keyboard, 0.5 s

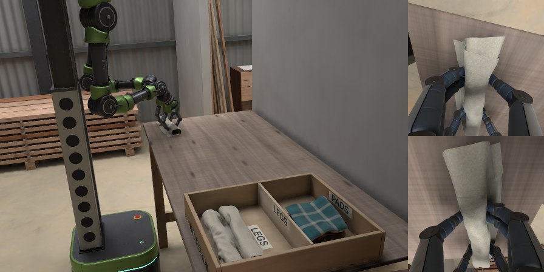R -208 663 1944, -7 99 8, -93 -3 -36, 29, tips 0 -25 145, 12 21 147, -12 22 147. L -251 663 2048, 1 99 -11, 93 4 36, 30, tips 0 27 146, 12 -19 148, -12 -20 147. Base. Camera 685, -2 35 94, 100 4 0

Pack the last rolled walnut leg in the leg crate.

R> x15 L> x17 thumb 0 -11 -4 index 0 9 -4 middle 0 9 -4
